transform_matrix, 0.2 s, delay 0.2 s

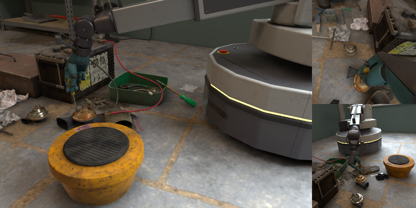R 783 -213 143, 13 47 -88, 27 -86 -42, 0, tips 17 48 121, 28 55 121, 5 34 113, -8 29 64, -17 31 57. Camera 793 685 517, -31 -84 -45, -94 34 3
matrix: 0.954 0.273 0.125 0.783 0.186 -0.864 0.467 -0.213 0.236 -0.422 -0.875 0.143; gripper: 0.000; thumb: 0.017 0.048 0.121; index: 0.028 0.055 0.121; middle: 0.005 0.034 0.113; ring: -0.008 0.029 0.064; little: -0.017 0.031 0.057

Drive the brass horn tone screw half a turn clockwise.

matrix: 0.974 0.076 0.215 0.783 -0.022 -0.906 0.423 -0.213 0.227 -0.416 -0.880 0.134; thumb: 0.020 0.076 0.102; index: 0.019 0.036 0.113; middle: 0.005 0.035 0.114; ring: -0.008 0.029 0.063; little: -0.016 0.031 0.057
